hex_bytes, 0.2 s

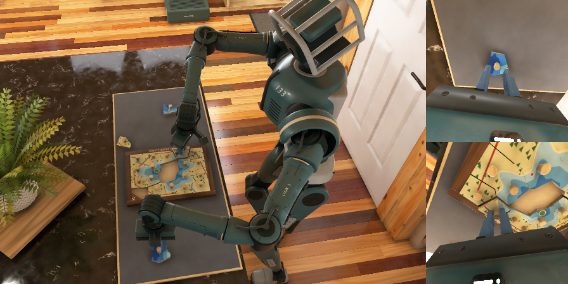R -87 1181 988, -13 99 7, -43 1 -90, 13. L -138 1173 598, 0 100 0, 100 0 3, 27. Base. Camera 1236, 2 75 66, 100 -2 0

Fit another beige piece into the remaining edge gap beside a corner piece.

80D7FF853800800800FF08008008A8800800800C03800800800
